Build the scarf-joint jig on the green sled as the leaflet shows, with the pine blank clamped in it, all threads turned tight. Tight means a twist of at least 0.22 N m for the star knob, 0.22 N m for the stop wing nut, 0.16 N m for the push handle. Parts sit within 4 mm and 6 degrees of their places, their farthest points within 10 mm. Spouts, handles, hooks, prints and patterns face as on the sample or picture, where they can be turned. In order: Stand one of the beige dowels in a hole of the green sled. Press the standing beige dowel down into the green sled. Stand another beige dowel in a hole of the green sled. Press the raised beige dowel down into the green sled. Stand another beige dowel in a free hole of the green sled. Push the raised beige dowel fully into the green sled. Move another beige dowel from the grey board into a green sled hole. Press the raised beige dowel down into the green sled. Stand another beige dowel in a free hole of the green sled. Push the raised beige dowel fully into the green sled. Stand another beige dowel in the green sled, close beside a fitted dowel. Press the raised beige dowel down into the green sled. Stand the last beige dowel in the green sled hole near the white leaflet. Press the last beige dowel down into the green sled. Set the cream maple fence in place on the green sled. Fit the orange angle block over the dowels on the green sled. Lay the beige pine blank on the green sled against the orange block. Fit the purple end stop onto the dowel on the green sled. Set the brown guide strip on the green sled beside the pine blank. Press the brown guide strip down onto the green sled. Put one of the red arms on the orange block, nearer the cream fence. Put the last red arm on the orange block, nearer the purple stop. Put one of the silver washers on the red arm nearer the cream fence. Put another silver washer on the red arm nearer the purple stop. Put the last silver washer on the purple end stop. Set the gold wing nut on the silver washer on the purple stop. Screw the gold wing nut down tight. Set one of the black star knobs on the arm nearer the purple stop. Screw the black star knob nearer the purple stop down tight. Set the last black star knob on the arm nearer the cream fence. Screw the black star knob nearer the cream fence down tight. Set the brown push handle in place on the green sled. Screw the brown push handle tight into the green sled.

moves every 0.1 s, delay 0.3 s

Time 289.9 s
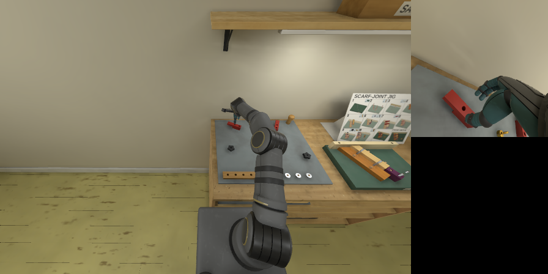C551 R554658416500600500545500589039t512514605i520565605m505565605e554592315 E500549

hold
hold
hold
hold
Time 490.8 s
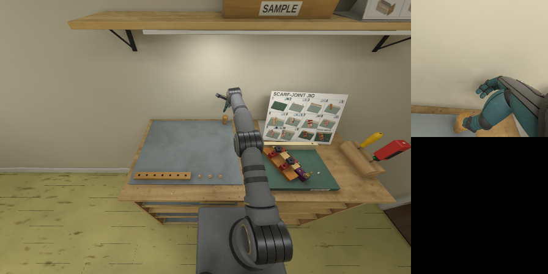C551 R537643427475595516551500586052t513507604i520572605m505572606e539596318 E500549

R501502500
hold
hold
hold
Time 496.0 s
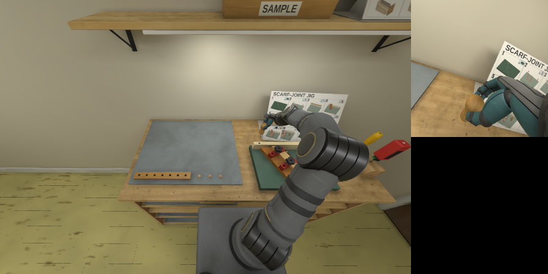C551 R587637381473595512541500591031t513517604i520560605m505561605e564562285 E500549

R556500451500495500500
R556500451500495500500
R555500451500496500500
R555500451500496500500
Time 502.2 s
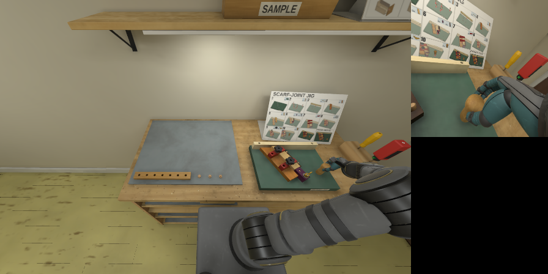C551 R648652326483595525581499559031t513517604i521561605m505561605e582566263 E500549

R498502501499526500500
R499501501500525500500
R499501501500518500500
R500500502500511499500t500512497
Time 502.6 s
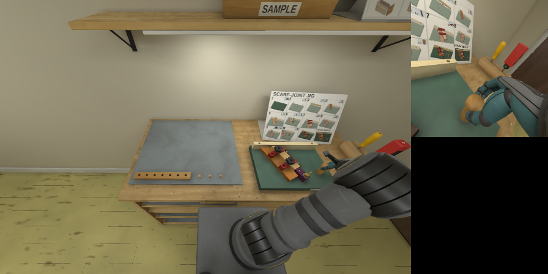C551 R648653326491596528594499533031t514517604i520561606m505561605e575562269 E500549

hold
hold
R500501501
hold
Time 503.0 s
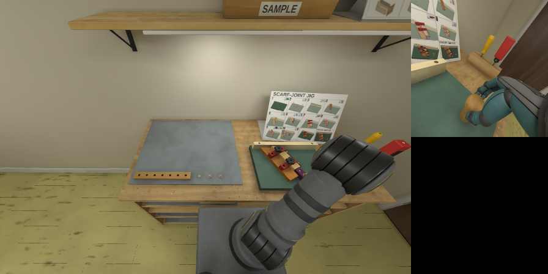C551 R648652326497596529599499514031t514517604i520561606m505561605e569561278 E500549

R500502501496500500500t501506499i500497499m500498500
R500501503488499499500t500499500i500499500m500499500
R499500504480499498500i500501500m500501500e475513542
R499499505475498497500t499499500i500502500m500502500
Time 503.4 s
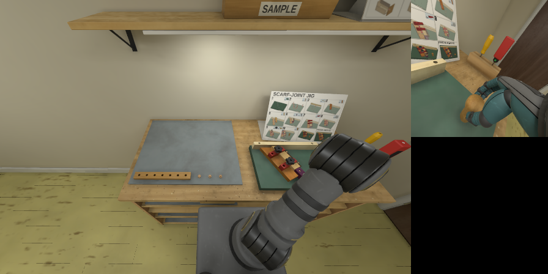C551 R648652326497596529599498514031t513517604i520560606m505561605e568561279 E500549

R500497504477497497500t500498500i500502500m500503500
R501497503483492501500t500497500i500502500m500503500
R502498502490484505500t500494500i499508500m500506500
R503500501494474509500i499507500
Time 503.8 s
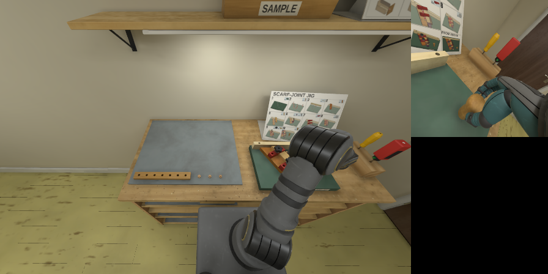C551 R648653326498599510599500516035t513515604i520563606m505563605e562564289 E500549

R503499501495462510500
R503498503495450510500i500501499
R502497504494442509500
R501497504493437508500
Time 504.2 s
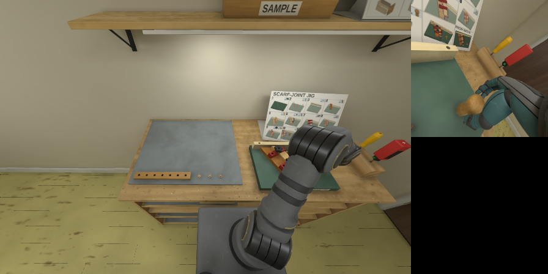C551 R648653327493600497594508533047t513510604i520569606m505568605e563566291 E500549

R500498504491435507500
R498499504490434506500
R497500504489434504500
R496501503489435502500
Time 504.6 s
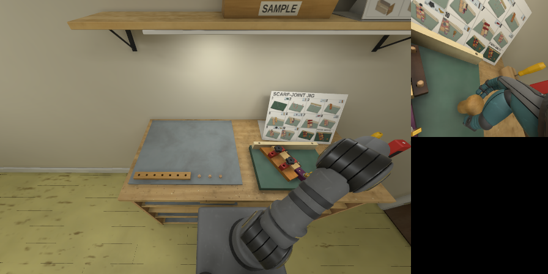C551 R649652327489598483557521579048t513509604i520570605m505569605e576567281 E500549

R496501502489435499500
R495500501489435497500
R495500500490435495500
R494500499490435493500
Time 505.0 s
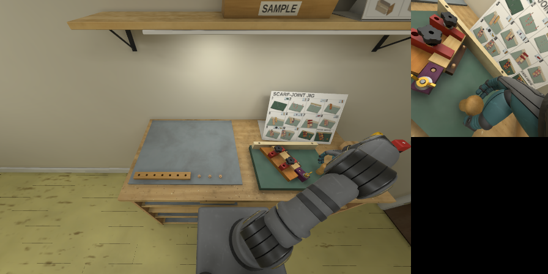C551 R648652328504595468491533594048t513509604i520570605m505569605e586576281 E500549

R495500498492435493500
R496501496495435493500
R497500496497438495500
R499500495499445497500
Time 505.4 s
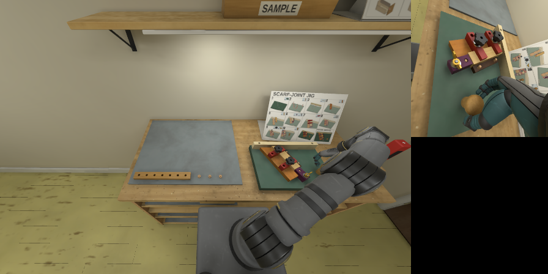C551 R648652328532590470435544562048t513509604i520570605m505569605e589581284 E500549

R500499497499457499500
R500500498500473500500
hold
hold
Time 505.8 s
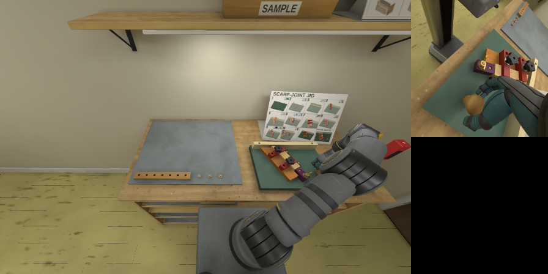C551 R647652327550587495414550509048t513509604i520570605m505569605e588579284 E500549

hold
hold
hold
hold
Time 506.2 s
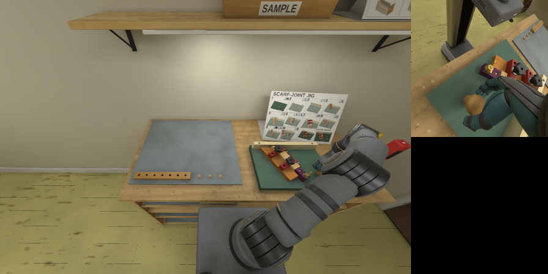C551 R648652327550587504413550494048t513509604i520570605m505569605e588579283 E500549

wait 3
Rt500503500i500498500m500499500
R499499500t500506500i500495500m500495500
R498499500500501500500
R498499500500502500500t499505500i500495500m500495500
R498500501500503500500t499504500i500496500m500495500
R499500501500506500500t500499500i500496500m500496500
R499500501500509500500i500496500m500495500
R499500502500519500500t500502500i500501500m500499500
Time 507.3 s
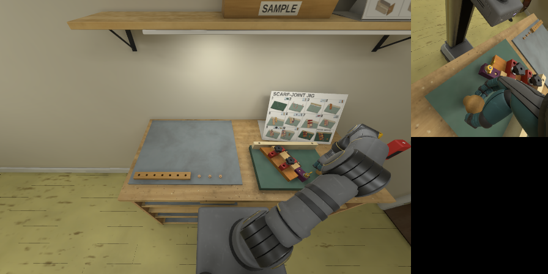C551 R647652327550587503413550495038t513514604i520564605m505564605e588579283 E500549

R499500504500530500500t501511499i500498500m500498499
R500500506500547500500t501518497i499496499m500495498
R502500506500561500500t502520496i499493499m500493498
R503500507500572500500i499492499m500492498
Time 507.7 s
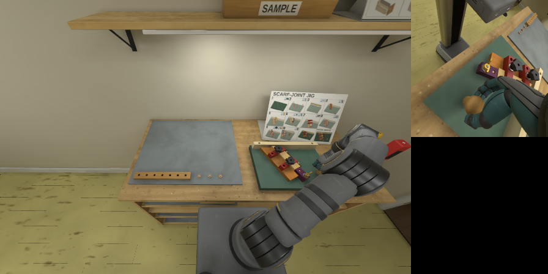C551 R647652327550587497413550506037t513513604i520562605m505562605e588579283 E500549

R504500506500578500500
R506501505500580500500
R507501503500581500500
R507501501500581500500
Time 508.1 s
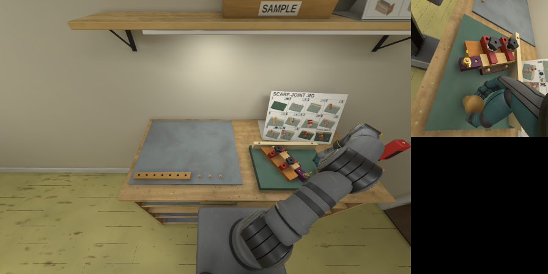C551 R647652328538587467435550557033t512516604i520561605m506561605e587580285 E500549

R507501499500581500500
R507501498500581499500
R507501496500581499500
R505501494500581499500t504519496
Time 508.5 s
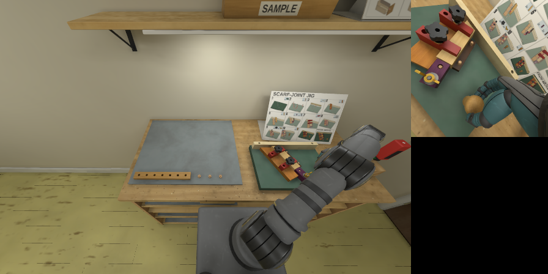C551 R648652328499587450502550587033t511515604i520561605m506561605e587582287 E500549

R504501493500581499500
R502501492500581500500
R501501492500581500500
R499501492500581500500
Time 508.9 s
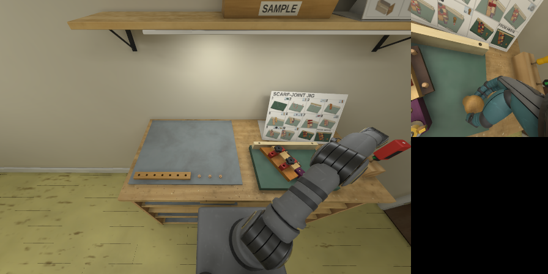C551 R649652327461587469568550554033t512516604i520561605m506561605e584580290 E500549

R497501492499581500500
R495501493499581500500
R494501494499581500500
R492501495499581500500e484503517
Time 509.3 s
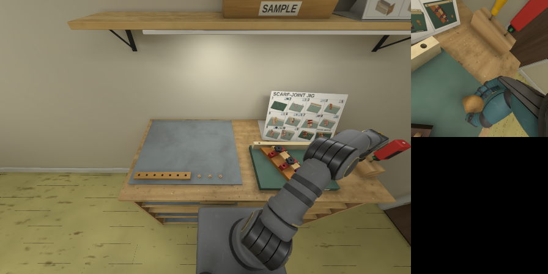C551 R649652326451586511585550482033t512516604i520561605m506561605e580578292 E500549

R492501497499581500500
R491501499499581500500
R492501501499580500500
R493501502499573501500
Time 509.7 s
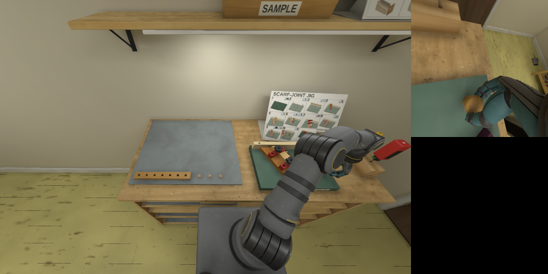C551 R648652326477586545540550424033t513516604i520561605m506561605e575578297 E500549

R495501503499563501500
R497501503499544501500
hold
hold
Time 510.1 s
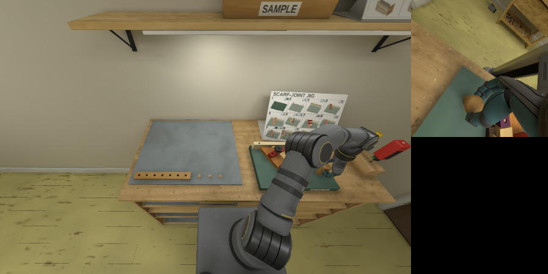C551 R647652326518586547470550419033t513516604i520561605m506561605e572581301 E500549

hold
hold
R500501500500500500500
hold
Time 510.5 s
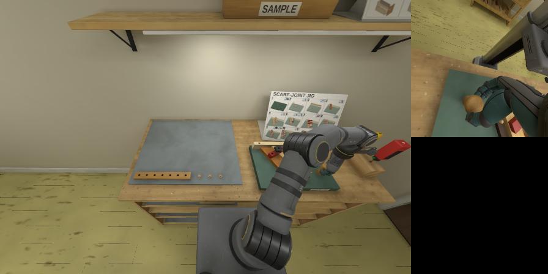C551 R647653326530587539447550431033t513516604i520561605m506561605e572583303 E500549

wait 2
R500501500500498500500t502511498i499495499m500495499
R500501500500495501500t500502500i500499500m500499500
R500501499500485501500t500499500i500501500m500501500
R502501498500464501500t500499500i500502500m500502500
R503501497500444500500t500499500i500502500m500502500
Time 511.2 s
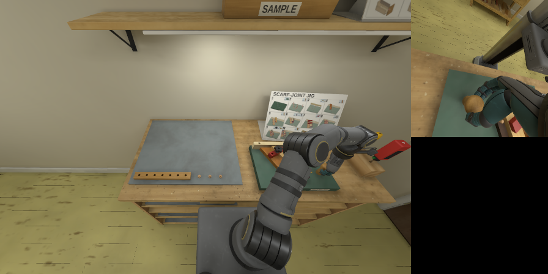C551 R647653326531587539447550431033t513516604i520562605m506561605e572583303 E500549

R505500497500430500500t500498500i500503500m500503500
R506499498500425500500t500497500i500504500m500504500
R507499500500423500500i500503500
R507499502500423500500
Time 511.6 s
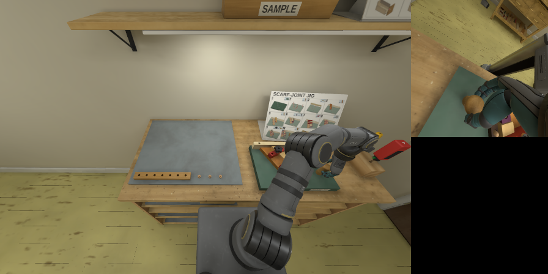C551 R647653326513587548477550416038t513512605i520564605m506563605e572581301 E500549

R506500503500422500500t499500500i500501500m500501500
R505500505500422500500t500501500
R504500506500422500500m500501500
R503499507501423500500
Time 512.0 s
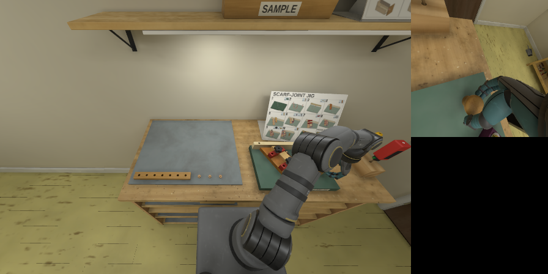C551 R648653326473587542546550427044t513510605i520567605m506566605e575579298 E500549

R502499507501423500500
R501499507501423500500
R499500507500422500500
R497500507500422500500
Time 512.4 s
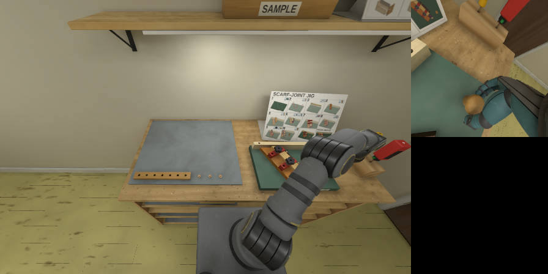C551 R648653326451587508585550486044t513511605i520567605m506567605e579578294 E500549

R496500506500422500500
R495499505501423500500
R494499504500423500500
R493499503500423500500
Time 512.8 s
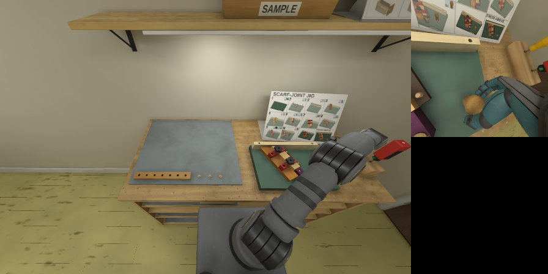C551 R648653327461587468567550555044t513511605i520567605m506567605e583580290 E500549

R493500501500422500500
R493500500500422501500
R493500498500422501500
R493500497500423501500
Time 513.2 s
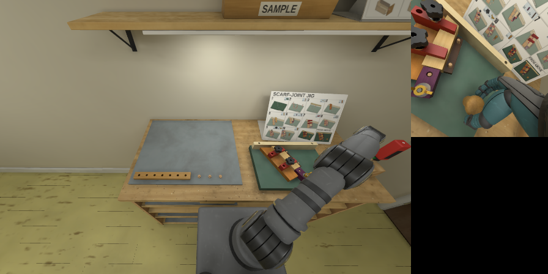C551 R648653328498587450504550587044t513511605i520567605m506567605e586581288 E500549

R494499495500423500500
R496499494500425500500
R498499494500432500500
R500500496500445500500
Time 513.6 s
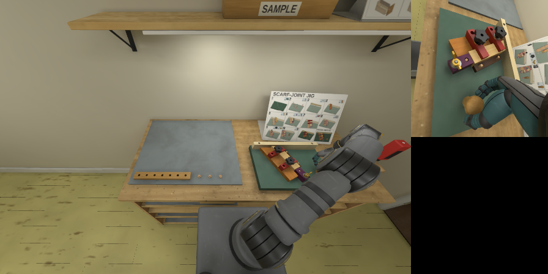C551 R647653328536587465438550560044t513511605i520567605m506567605e588581286 E500549

R500500498500465501500
hold
hold
R500500500
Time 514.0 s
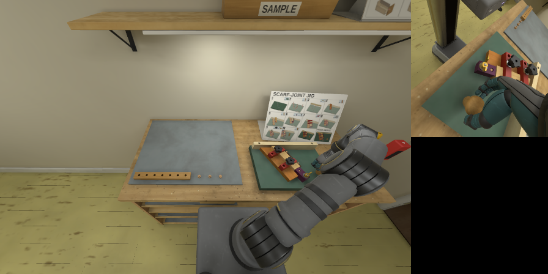C551 R647653327550587497413550505044t513511605i520567605m506567605e588579283 E500549

hold
hold
hold
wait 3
Rt500501500i500499500m500499500
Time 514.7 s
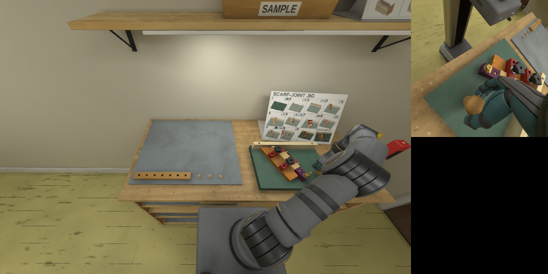C551 R647653327549587502413549497044t513511605i520567605m506567605e588579283 E500549

Rt500505500i500495500m500495500
R500500500500502500500
R500500500500505500500t500505500i500495500m500495500
R499500501500508500500t500499500i500495500m500495500
R499500502500517499500t500499500i500495500m500499500
R499499504500528499500t501506499i500498499m500498499
R500499505500545499500t502515498i499497499m499496499
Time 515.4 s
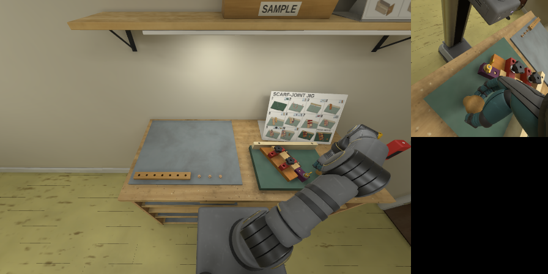C551 R647653327549587501413549499036t512514605i520562605m506563605e588579283 E500549

R501499507500561500500t502520496i499495499m499493498
R503500507500572500500t502514498i499495499m500495499
R504501506500577500500t502514498i499493499m500494499
R506501505500579500500t503516497i499492499m500493498
